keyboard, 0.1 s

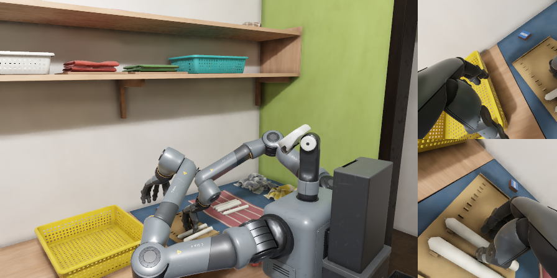R -86 636 1184, 0 100 0, -67 0 74, 25, tips 16 26 124, 25 68 125, 6 67 125, -14 68 121. L -191 462 1059, 0 100 0, 69 0 -73, 96, tips 17 13 122, 29 -106 123, 6 -107 125, -18 -107 121. Base. Camera 663, 0 20 98, 100 2 0

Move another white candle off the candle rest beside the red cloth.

R> f2
